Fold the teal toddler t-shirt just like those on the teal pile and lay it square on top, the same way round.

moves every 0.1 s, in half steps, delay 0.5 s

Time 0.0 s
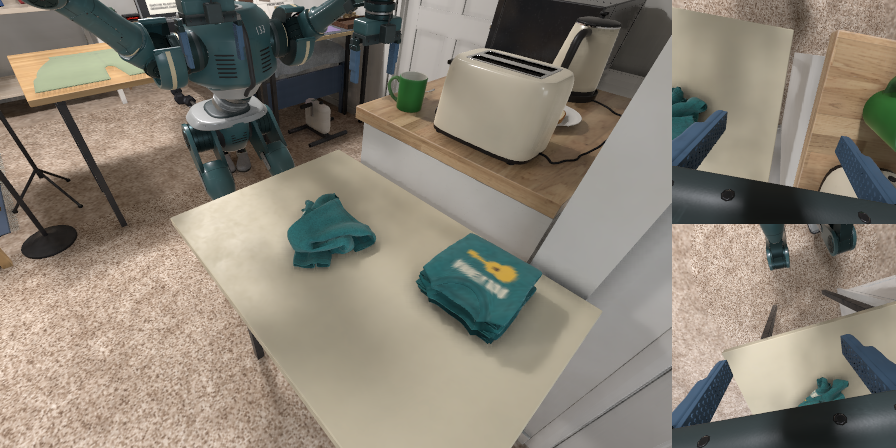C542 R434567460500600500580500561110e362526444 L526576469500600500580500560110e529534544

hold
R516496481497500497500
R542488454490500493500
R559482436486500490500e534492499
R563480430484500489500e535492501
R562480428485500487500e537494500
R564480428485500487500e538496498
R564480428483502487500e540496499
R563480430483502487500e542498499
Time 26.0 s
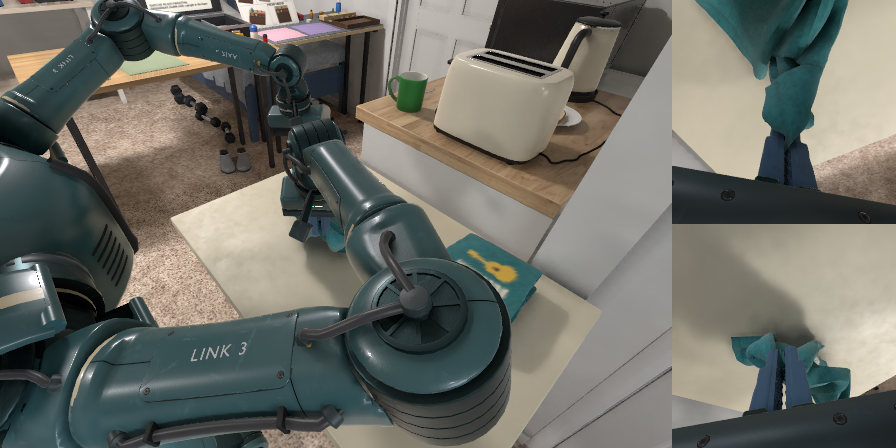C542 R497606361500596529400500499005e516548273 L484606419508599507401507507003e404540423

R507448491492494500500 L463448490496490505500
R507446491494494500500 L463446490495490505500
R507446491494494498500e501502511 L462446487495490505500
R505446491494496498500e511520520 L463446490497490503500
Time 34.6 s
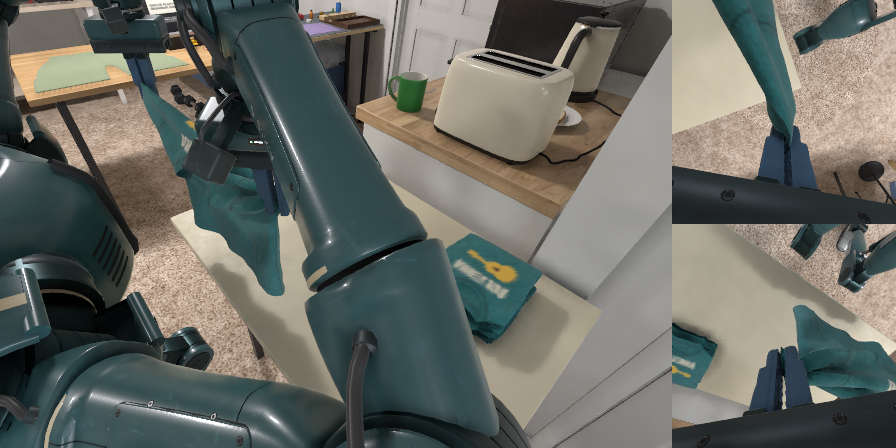C542 R484569324501598517400500506005e513549254 L416569402500600500401500488003e345533424

R540540534500506500500e508514508 L538540535
R541540532501506498500e507514510 L540540536
R540542534501506498500 L542540537
R540542534501508498500 L540542534
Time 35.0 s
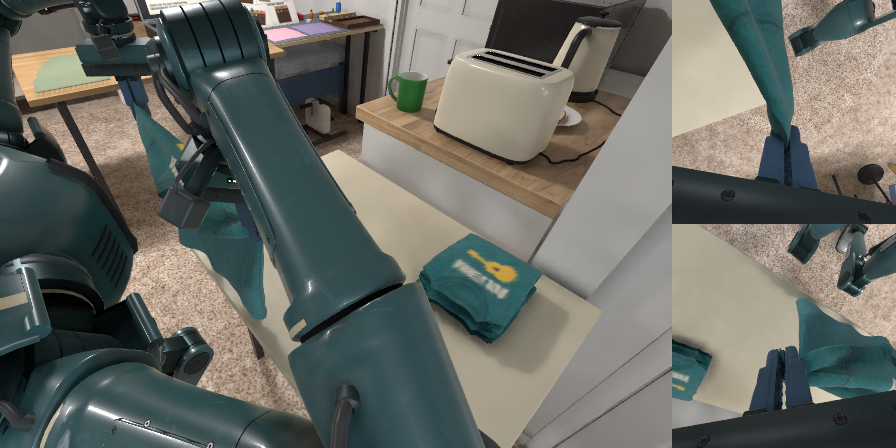C542 R483577324501599517400500508005e514552253 L416577402500600499401500488003e347537428

R538544534 L536544533
R539548532500504500500 L536546533
R537548531500504500500 L536546533
R537548531501506498500 L536546533e529506508
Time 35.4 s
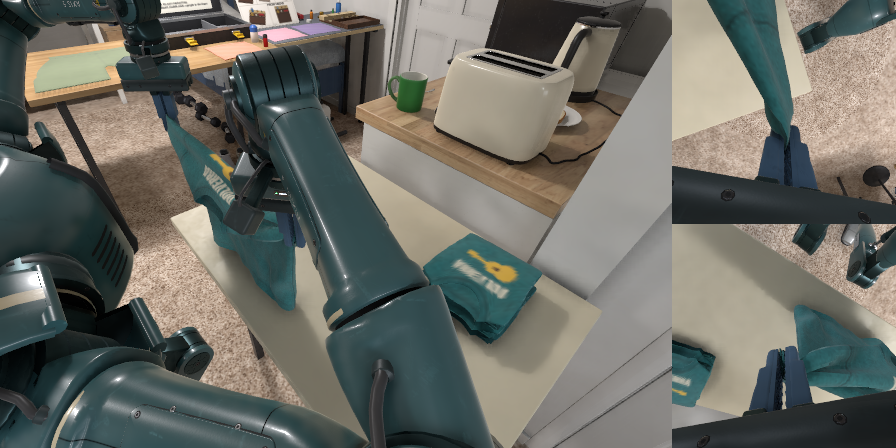C542 R492586331502599517401500512005e516556256 L424586409499600499401499488003e353539430

R537546531 L535546532e529506506
R538546529500504500500 L535546532e531510507
R536546529500504500500 L535548532
R535548531501506498500e506512522 L536548533
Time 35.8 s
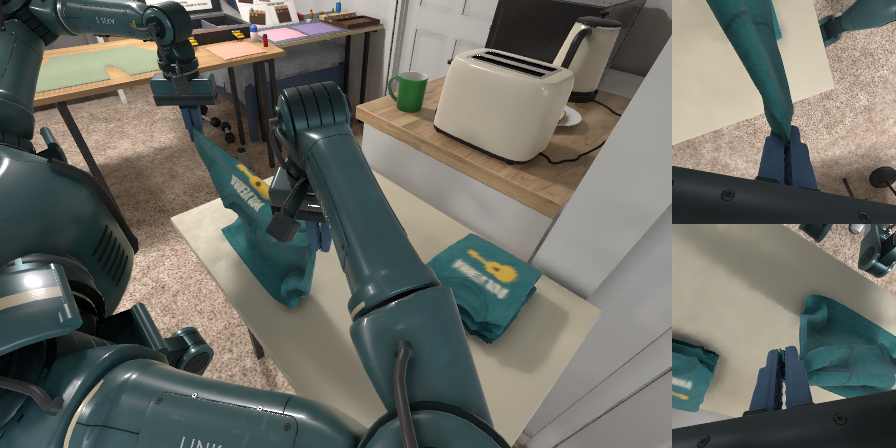C542 R500595338502599517401499516005e518560259 L432595416500600499401500488003e360542433

R537548531e506512524 L535546532
R537548531500504500500e505512526 L535546532
R537548531500504500500 L536546533
R537544531501506498500 L536546533
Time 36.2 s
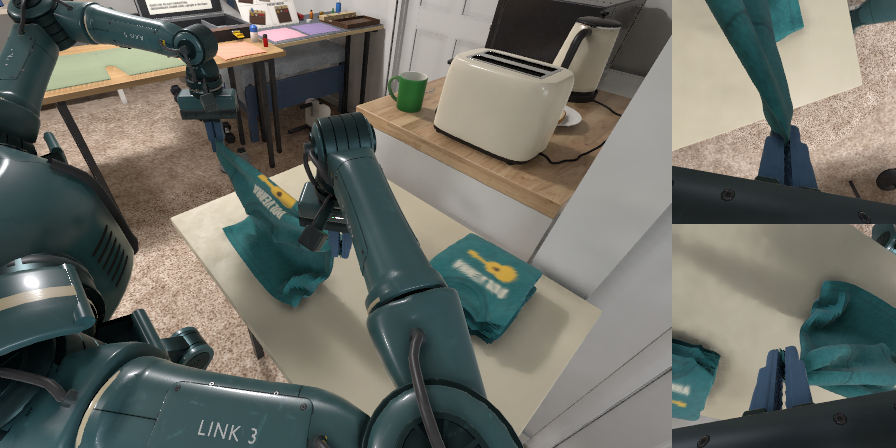C542 R508605345503599517402499519005e520564263 L440605423500600499401500488003e366544434

R538540529501506498500 L536540533
R538534529 L535534532
R537532531500504500500 L535530532
R537532531500506500500 L535530532
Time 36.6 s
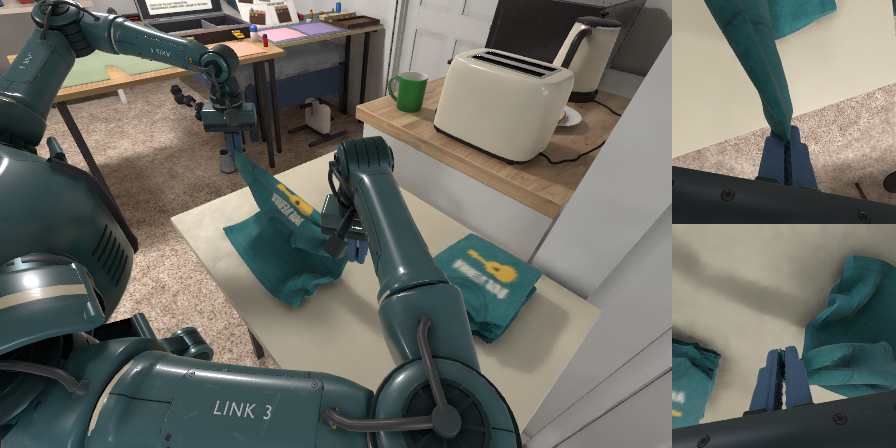C542 R515615351503599516402499522005e521566268 L447615429500600499401500488003e374547436

R537532531501506498500 L536532533
R538532529501506498500 L537532531
R538532529501506498500 L535530531
R537530531501506498500 L535530532
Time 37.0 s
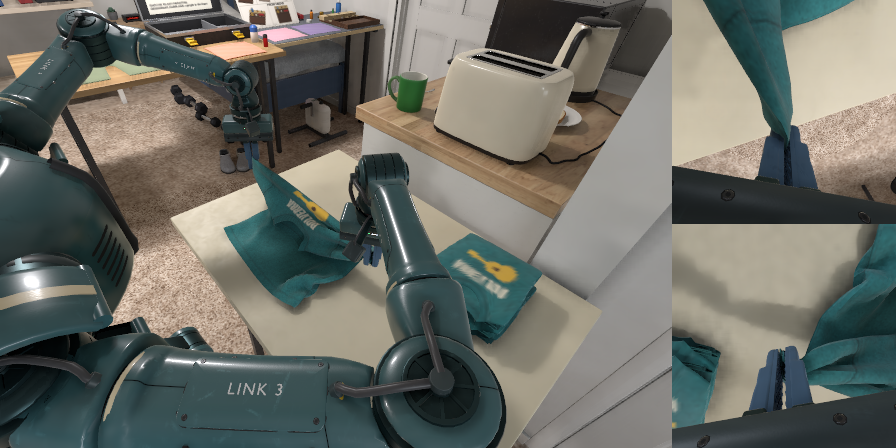C542 R523624358504599517403500524005e522570275 L455624435500600499401500488003e382552436

R537530531500506500500 L536530533
R536528529500506500500 L533528532
R522518517 L521518520
R509506507
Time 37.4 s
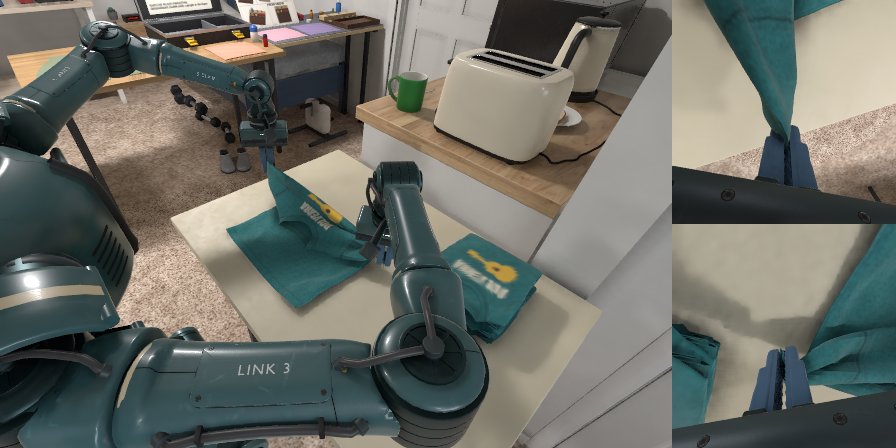C542 R531630364504599516404500528005e522573281 L463630442500600499401500488003e391557436

hold
R502500499
hold
hold
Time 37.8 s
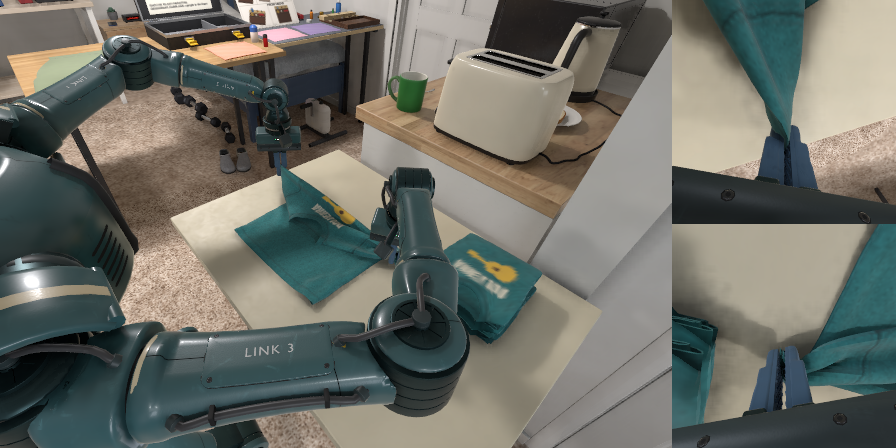C542 R538637370505599516405499531005e521576288 L470637448500600499401500488003e398562434

hold
R502500501499500498540 L500500500500500500540
R500502500 L502502499500500500540
R497502503500500500500 L504502495500500500540
R496502505 L506504493
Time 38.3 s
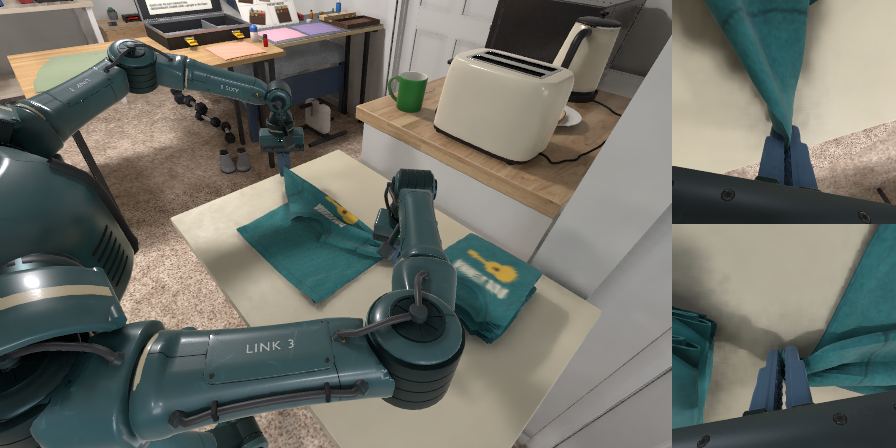C542 R538637371505598517405500531005e521576288 L470637448500600500401500488003e398562434

R496502505 L506502493e507494496
L503502497
hold
hold
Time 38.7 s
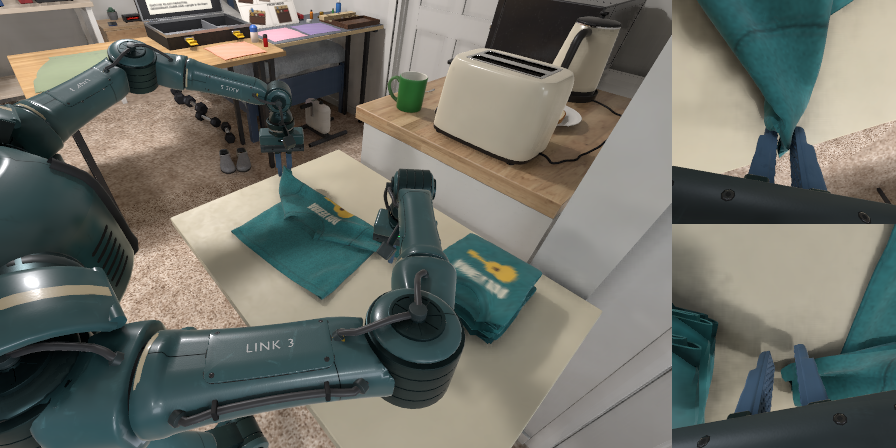C542 R538637371506599516405501531031e521576288 L471637448500600500401500488022e399563434

hold
hold
R499478498 L496478499
R495456495 L492454498
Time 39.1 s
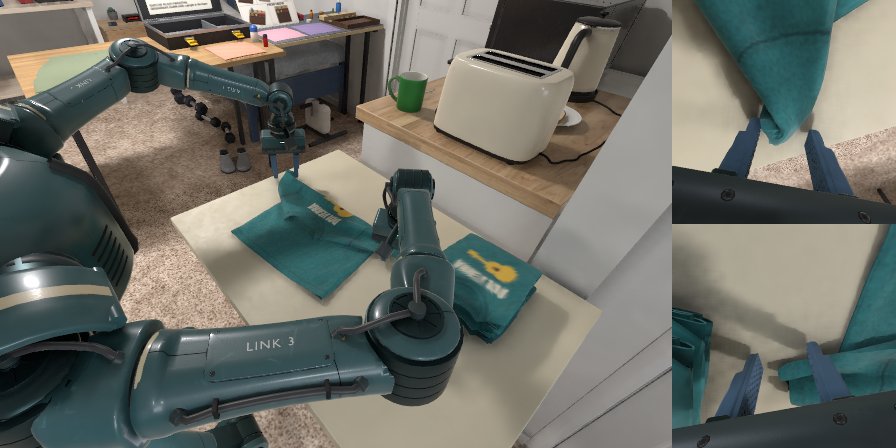C542 R538637371506599516405500531045e521576289 L471638447500600500401500488045e400562434

R494442492 L490442497
R496446491 L491446495
R496446493 L493446496
R494448492500502500515 L491448495500502500515
R482458489498504501500e498472491 L485458486500514500500
R473470484497506503500 L480470474499526502500
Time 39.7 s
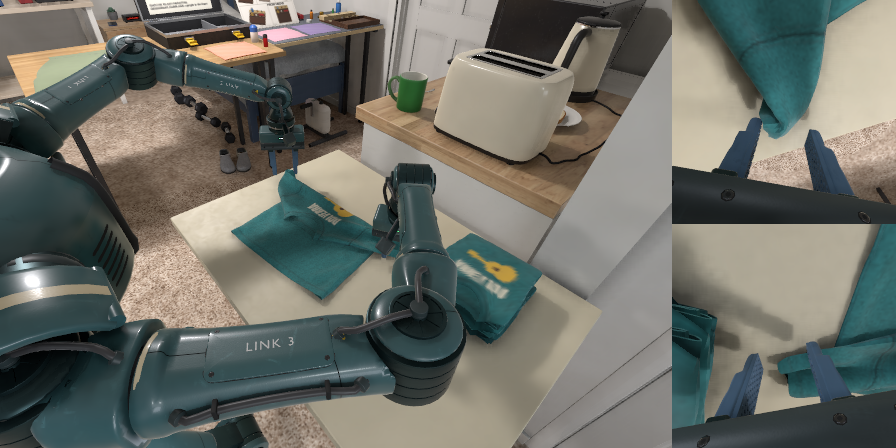C542 R537631371506598516405500531045e521573287 L470631447500600500401500488045e397558434

R468476481495508503500 L478476469499532502500
R466476480495508503500 L478478469500532500500
R466476482495508503500 L478476469500532500500e473482501
R466476480496508501500 L478476469500534500500e475482499
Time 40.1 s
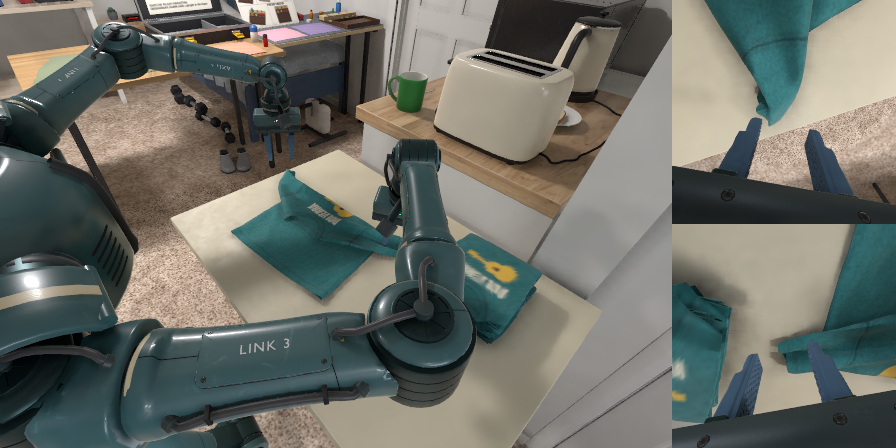C542 R536620369506598516405500532056e521568285 L468620446501600500401501489050e393553434

R466478480495508503500 L480476467500534500500e477486500
R466478480497508503500 L480478467500532500500e477488500
R466476480497508503500 L479478469499532502500
R466476480495508503500 L478476469499532502500
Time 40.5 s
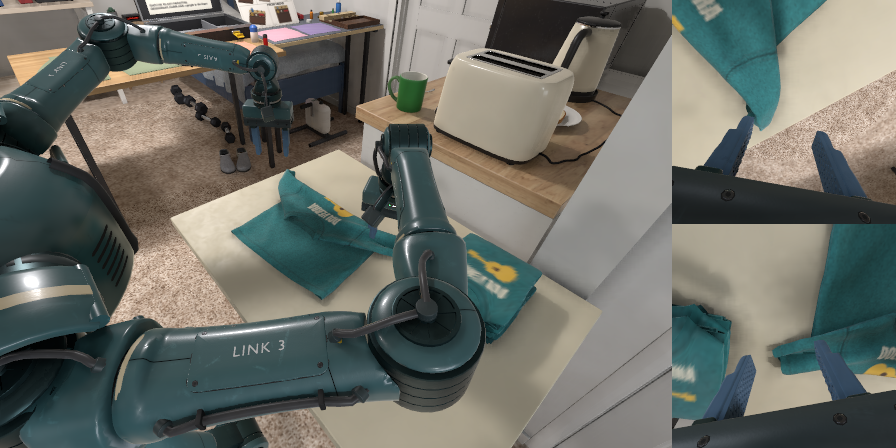C542 R529615365505599513407500537060e521565283 L463615440500600500401500512060e388550434

R466476482495508503500 L478476467498534499500
R466478482495508503500 L478478469498534499500
R466478480495506503500 L478476469500532500500
R466476480496506501500 L478476469500532500500
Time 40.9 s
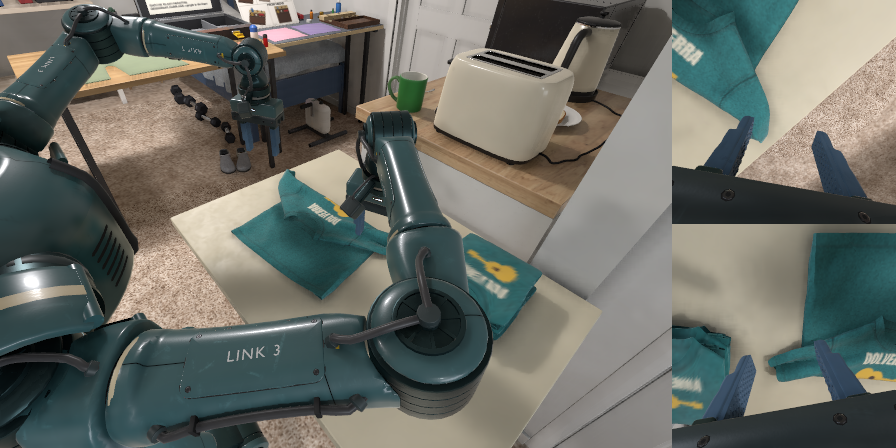C542 R522610361504599510410499543060e521562280 L459610433500600500407500536060e383547434

R466476480495508503500 L478478469500532500500
R466476482497508503500 L479476469499532502500
R466476482497508503500 L480476467499532502500e487488496
R466478482495508503500 L478476467500532500500e485488496
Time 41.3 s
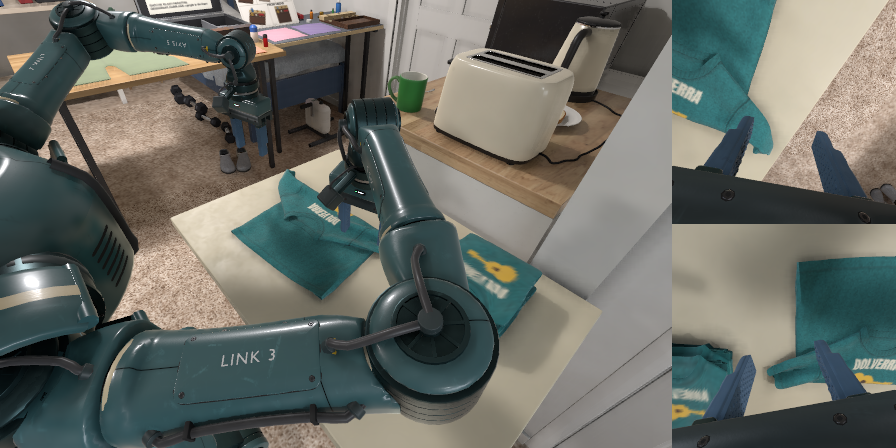C542 R514605357503600506412499548060e520559279 L454605426500600500419500558060e378546435

R466478480495508503500 L478478469500534500500e484492498
R467478483495508503500 L479480471500532500500e488494497
R480486488 L489486480500518500500
L496494493500506500500
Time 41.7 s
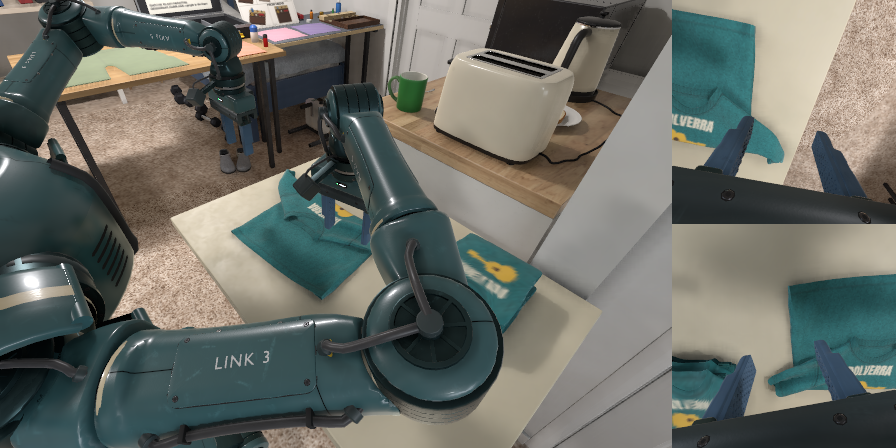C542 R507600352502600504415499553060e520557277 L449600420500600500435500576060e375544434

hold
hold
R504512514500512500486 L509512507500486500486
R508524525500524500500 L518524511500470500500
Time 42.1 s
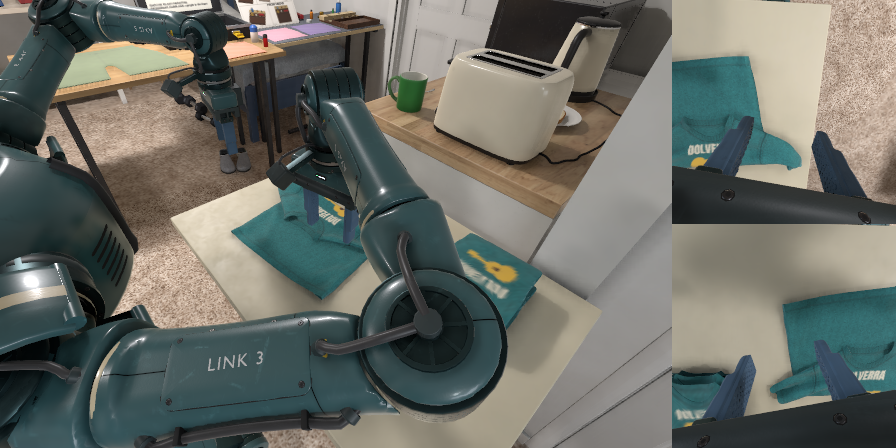C542 R500595349500600500418500558060e519554277 L445595413500600500454500589060e372542434

R512530532500530500500e500500523 L523530515499464502500
R512528530500530500500 L523528515500464500500
R510526530501530498500 L521528514500466500500
R510528530501528498500 L521528514500466500500
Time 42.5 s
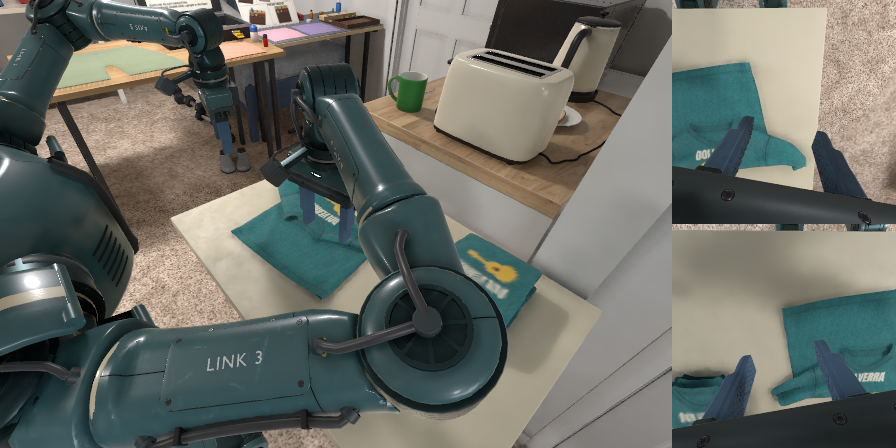C542 R500595349500600500419500558060e519554278 L445595413500600500454500589060e372543434

R510528530500528500500 L522528512500464500500
R510528530502530501500 L522528512501464498500
R510528530502530501500 L521528514501466498500e519502497
R510526530500530500500 L521528514500466500500e519500497
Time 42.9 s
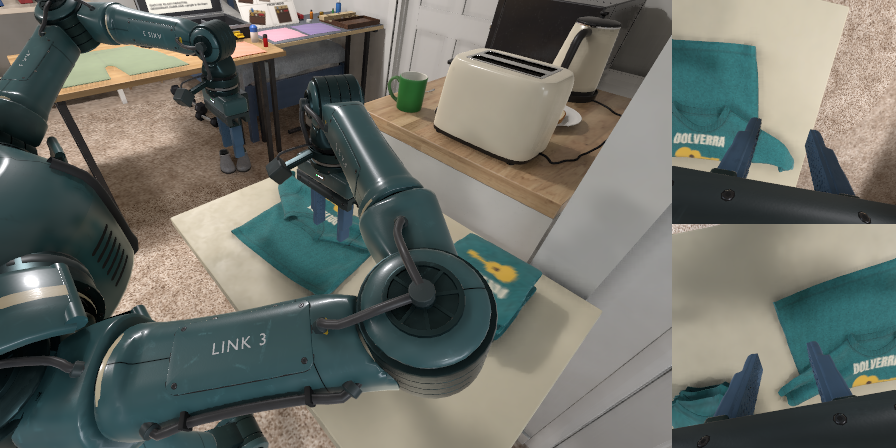C542 R502601355500600500433500574046e519555283 L449601416500600500433500574046e376544434

R510528530501528498500 L521526514500466500500e521504498
R510528530501528498500 L521528514500466500500e521508500
R510528530500530500500 L521528514500466500500e519508499
R510526530502530501500 L523526513501466498500
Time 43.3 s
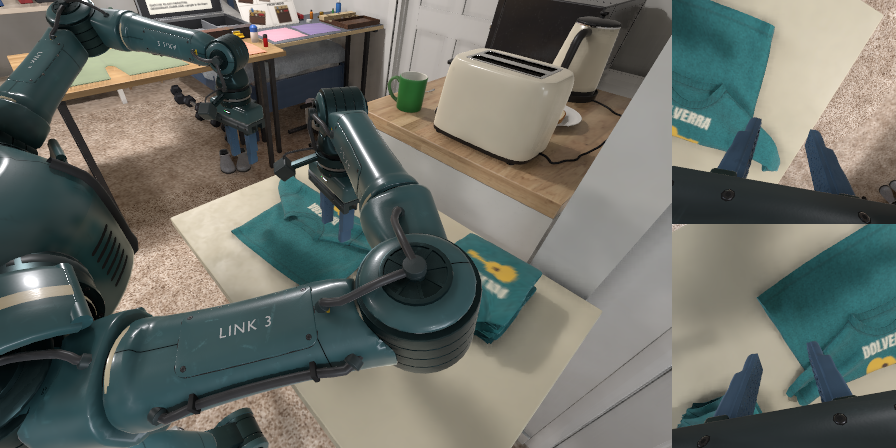C542 R504607362500600500451500587046e519557289 L454607419500600500416500554046e381545434

R511528528500528500500 L522528512501464498500
R510528530501528498500 L521528514500464500500
R510528530501530498500 L521528514500466500500
R510528530502530501500 L521528514500466500500
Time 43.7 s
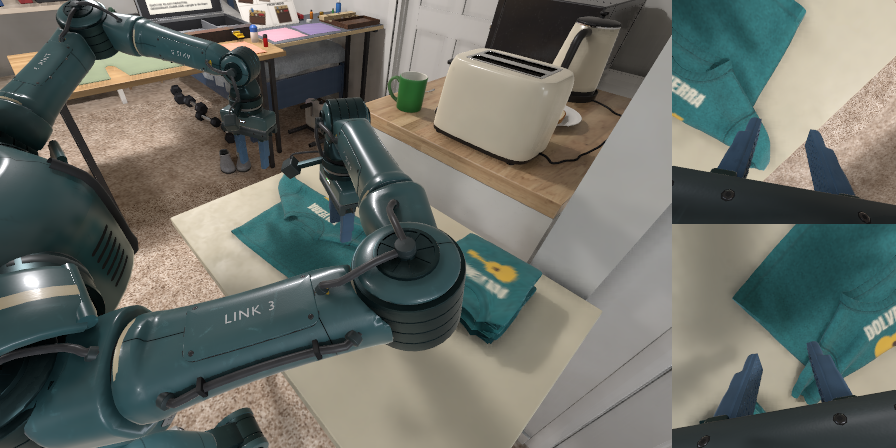C542 R507613368500600500471500596046e518559295 L458613422499600500405499531046e385546434

R510526530502530501500 L522526512500466500500
R510526530500528500500 L521528514500466500500
R510528530501528498500 L521528514501466498500
R511530528501528498500 L520530512501468498500e522506494
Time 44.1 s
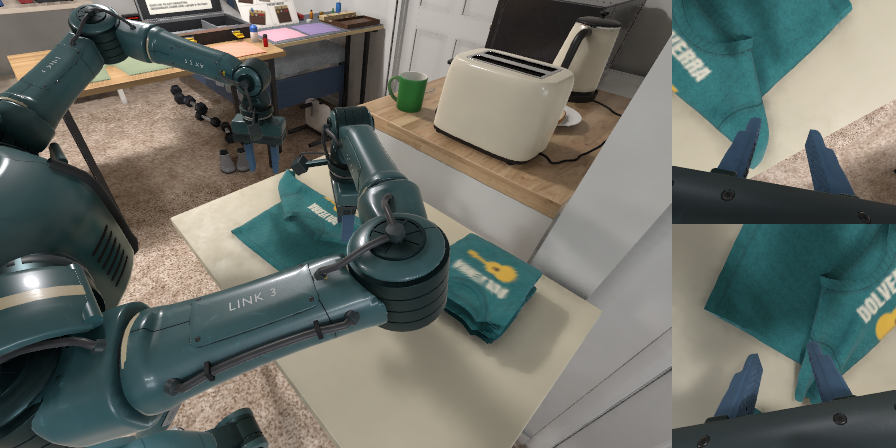C542 R509619374500600500492500600046e517562301 L463619424500600500400500505046e390549433

R506546516e494518521 L512544508500480500500
R503556505500506500500e498518508 L505556504
R500540500 L499542502
hold
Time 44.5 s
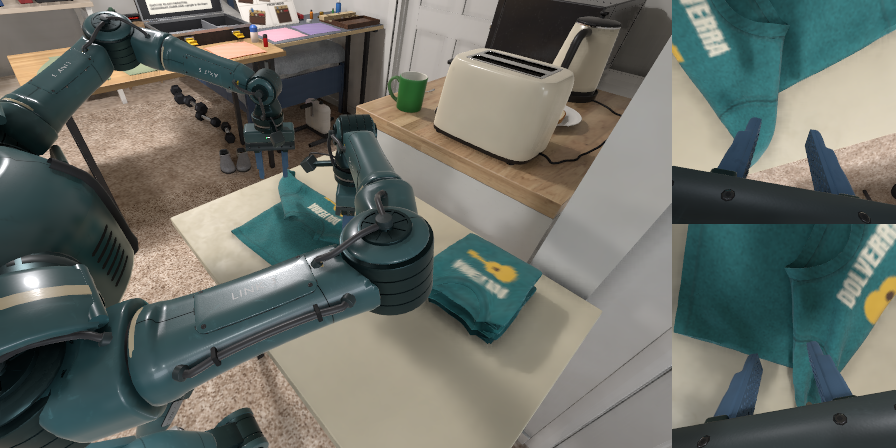C542 R511625381500600500514500599046e515565307 L468625427500600500402500480046e395552433

L501498498501500498500
hold
R502500501
L500500500
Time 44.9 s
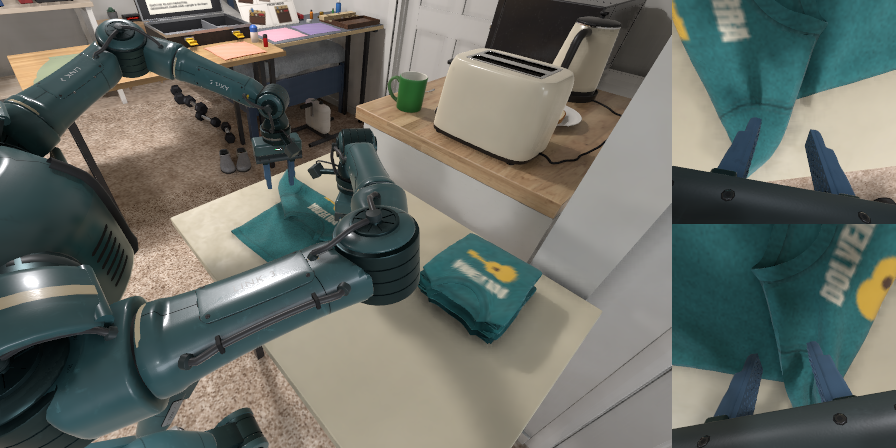C542 R513635384500600499525501597046e515568310 L470635429500600500405499468046e399555432

R500504500 L500506500
R500510500 L500512500
R502512501 L502516501
R502512501502498501500 L502514501
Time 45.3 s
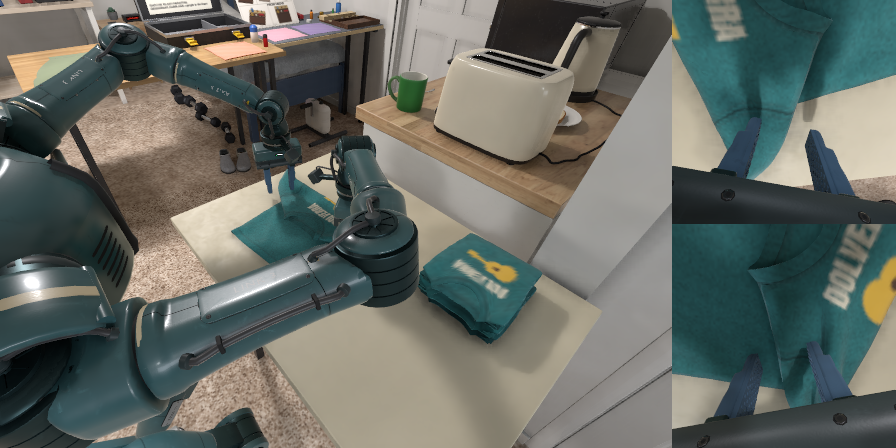C542 R512635384500600500525500597046e515568310 L470635428500600500405500468046e398555432

hold
hold
hold
hold
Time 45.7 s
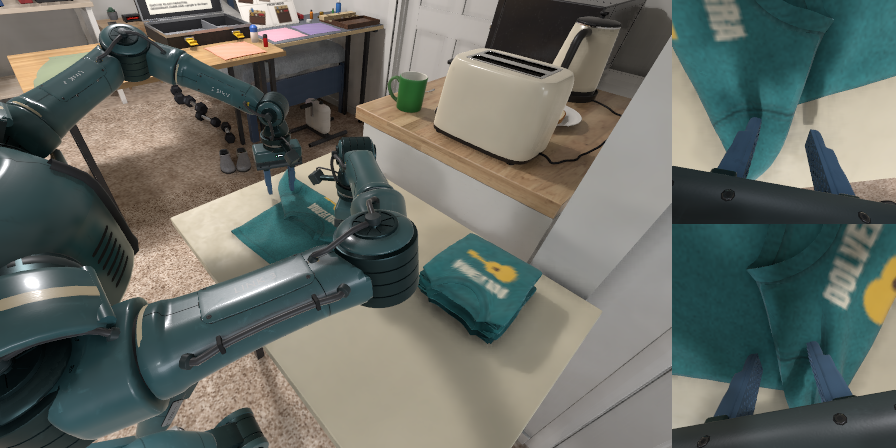C542 R512637384500600500525500597046e515569310 L470637428500600500405500468046e399556432

L500502500
R500502500
R500504500 L500504500
hold
R500504500 L500504500
hold
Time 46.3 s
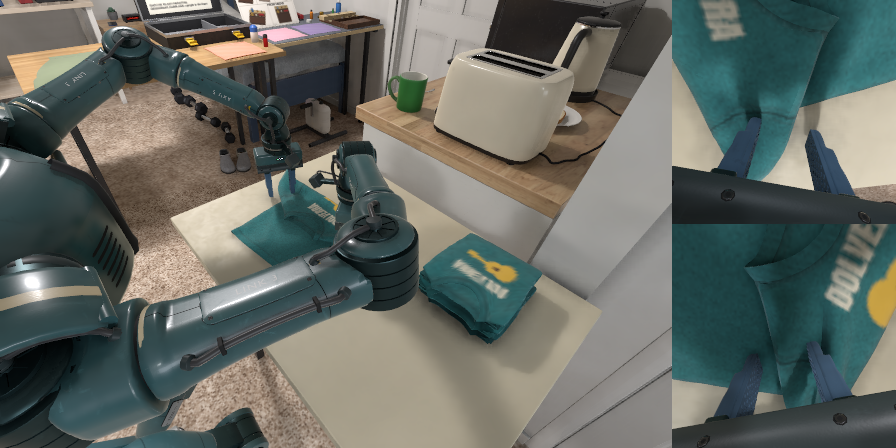C542 R513638384500600501524499597046e515570309 L470638428500600500405500468046e399557432

R500504500 L500504500
hold
R500504500 L500504500
R500500500 L500500500
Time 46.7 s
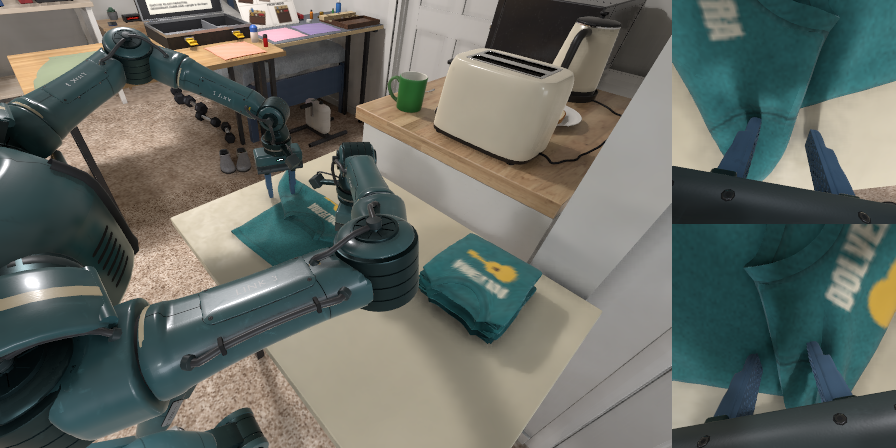C542 R513638384500600501524499597046e515570310 L470639428500600500405500468046e399557433

hold
hold
hold
hold
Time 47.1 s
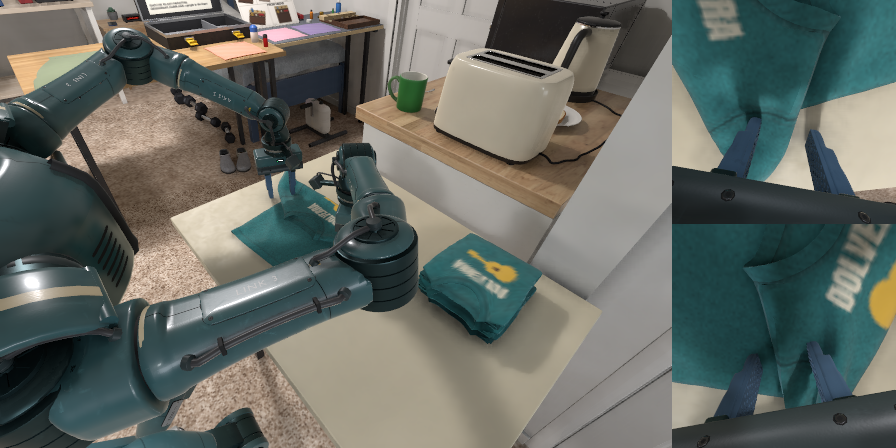C542 R513639384500600501524499597046e515570310 L470639428501600500405501468046e399557433

hold
L500502500
R500502500500500500491 L500504500502500501492
hold
L498504499499500502500
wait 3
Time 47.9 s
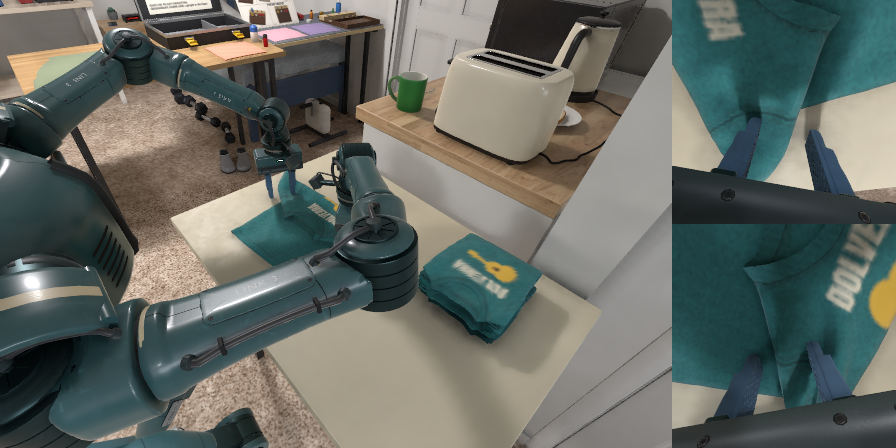C542 R513639384500600501524499597046e515570310 L470639428501600500405501468043e400557433

R500502500498500499493 L498504499500500500493
hold
L498504499499500502500
L498504501499500502497
hold
